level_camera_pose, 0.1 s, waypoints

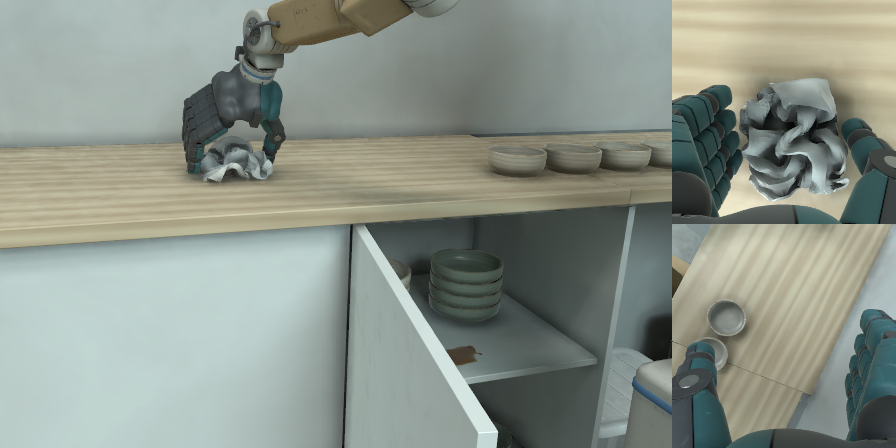R 344 -92 1448, -43 90 -6, -68 -28 67, 156, tips 0 -96 181, 43 93 184, 14 93 184, -14 93 184, -43 93 184. L -195 247 1265, -35 82 45, 90 16 41, 122, tips 0 81 180, 43 -67 184, 14 -66 184, -14 -67 184, -43 -67 184. Camera 1164, 1 29 96, 100 -3 0
R586477612457590494432472567156t500500500i500500500m500500500r500500500l500500500 L451562566465582545590516541122t500500500i500500500m500500500r500500500l500500500

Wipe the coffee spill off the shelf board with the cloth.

R586477612457590494432471567156 L451562566465582545590516541104t500487502i500503500m500503500r500503500l500503500
